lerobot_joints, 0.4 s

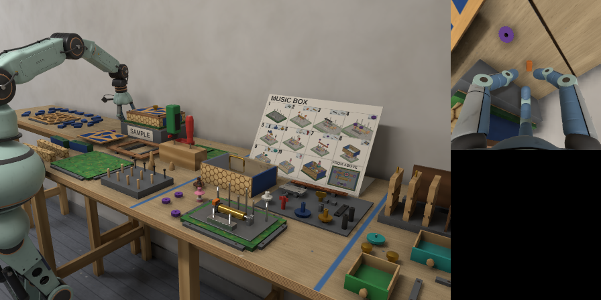R joints -18 63 51 -2 56 0, 673 217 61, 11 3 -99, 94 32 12, 31, tips 0 -23 147, 20 11 146, -21 12 147. Torso joints 322. Base. Camera -441 -1271 466, 76 57 -30, 60 -80 1
{"j1.pos": -17.8, "j2.pos": 62.7, "j3.pos": 50.7, "j4.pos": -1.7, "j5.pos": 56.3, "j6.pos": -0.1, "grip.pos": 22, "thumb_x.pos": 0.0, "thumb_y.pos": -23.3, "thumb_z.pos": 146.6, "index_x.pos": 20.4, "index_y.pos": 11.4, "index_z.pos": 146.5, "middle_x.pos": -20.5, "middle_y.pos": 11.9, "middle_z.pos": 146.8, "t1.pos": 321.9, "forward.pos": 0.0, "left.pos": 0.0, "turn_left.pos": 0.0}

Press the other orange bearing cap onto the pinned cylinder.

{"j1.pos": -16.8, "j2.pos": 65.8, "j3.pos": 49.8, "j4.pos": 2.8, "j5.pos": 53.9, "j6.pos": -29.2, "grip.pos": 22, "thumb_x.pos": 0.0, "thumb_y.pos": -23.2, "thumb_z.pos": 146.6, "index_x.pos": 19.7, "index_y.pos": 11.0, "index_z.pos": 146.2, "middle_x.pos": -20.8, "middle_y.pos": 12.0, "middle_z.pos": 146.9, "t1.pos": 321.9, "forward.pos": 0.0, "left.pos": -0.1, "turn_left.pos": 0.0}
